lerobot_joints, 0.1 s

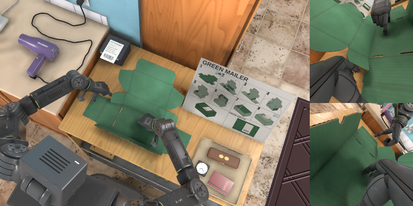R joints 35 34 -61 91 67 -50 -45, 467 -64 791, 11 -1 -99, 14 99 1, 61, tips 13 -12 102, 13 87 104, 5 36 62, -8 34 55, -18 33 50. L joints 33 42 -49 82 80 -53 -32, 505 179 808, -15 -11 -98, -61 79 0, 59, tips 13 11 103, 12 -85 105, 5 -37 62, -8 -34 55, -18 -33 50. Torso joints 773. Base. Camera 86 -252 2230, 33 13 -94, 41 -91 2
{"right_j1.pos": 35.0, "right_j2.pos": 33.6, "right_j3.pos": -61.1, "right_j4.pos": 90.6, "right_j5.pos": 67.1, "right_j6.pos": -50.2, "right_j7.pos": -44.8, "right_grip.pos": 76, "right_thumb_x.pos": 13.0, "right_thumb_y.pos": -12.1, "right_thumb_z.pos": 102.0, "right_index_x.pos": 13.1, "right_index_y.pos": 87.5, "right_index_z.pos": 104.1, "right_middle_x.pos": 5.0, "right_middle_y.pos": 36.5, "right_middle_z.pos": 62.4, "right_ring_x.pos": -8.5, "right_ring_y.pos": 33.5, "right_ring_z.pos": 55.3, "right_little_x.pos": -17.9, "right_little_y.pos": 32.6, "right_little_z.pos": 50.5, "left_j1.pos": 33.2, "left_j2.pos": 41.9, "left_j3.pos": -49.3, "left_j4.pos": 82.4, "left_j5.pos": 80.3, "left_j6.pos": -53.1, "left_j7.pos": -31.6, "left_grip.pos": 73, "left_thumb_x.pos": 12.7, "left_thumb_y.pos": 10.9, "left_thumb_z.pos": 103.0, "left_index_x.pos": 11.7, "left_index_y.pos": -84.9, "left_index_z.pos": 105.0, "left_middle_x.pos": 5.3, "left_middle_y.pos": -36.7, "left_middle_z.pos": 62.1, "left_ring_x.pos": -8.4, "left_ring_y.pos": -33.6, "left_ring_z.pos": 55.3, "left_little_x.pos": -18.2, "left_little_y.pos": -32.7, "left_little_z.pos": 50.3, "t1.pos": 772.7, "forward.pos": 0.0, "left.pos": 0.0, "turn_left.pos": 0.0}

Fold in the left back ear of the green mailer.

{"right_j1.pos": 34.8, "right_j2.pos": 33.1, "right_j3.pos": -61.6, "right_j4.pos": 89.1, "right_j5.pos": 67.4, "right_j6.pos": -49.9, "right_j7.pos": -46.1, "right_grip.pos": 58, "right_thumb_x.pos": 13.1, "right_thumb_y.pos": -6.9, "right_thumb_z.pos": 103.0, "right_index_x.pos": 16.5, "right_index_y.pos": 75.6, "right_index_z.pos": 107.0, "right_middle_x.pos": 4.9, "right_middle_y.pos": 36.9, "right_middle_z.pos": 62.3, "right_ring_x.pos": -8.6, "right_ring_y.pos": 33.6, "right_ring_z.pos": 55.2, "right_little_x.pos": -17.1, "right_little_y.pos": 32.5, "right_little_z.pos": 50.1, "left_j1.pos": 28.1, "left_j2.pos": 46.0, "left_j3.pos": -50.4, "left_j4.pos": 99.0, "left_j5.pos": 64.7, "left_j6.pos": -49.3, "left_j7.pos": -8.4, "left_grip.pos": 75, "left_thumb_x.pos": 13.2, "left_thumb_y.pos": 11.6, "left_thumb_z.pos": 103.1, "left_index_x.pos": 13.7, "left_index_y.pos": -90.9, "left_index_z.pos": 103.0, "left_middle_x.pos": 5.0, "left_middle_y.pos": -36.7, "left_middle_z.pos": 61.4, "left_ring_x.pos": -7.9, "left_ring_y.pos": -33.7, "left_ring_z.pos": 55.3, "left_little_x.pos": -17.5, "left_little_y.pos": -32.9, "left_little_z.pos": 49.6, "t1.pos": 771.9, "forward.pos": 0.0, "left.pos": 0.0, "turn_left.pos": 0.0}
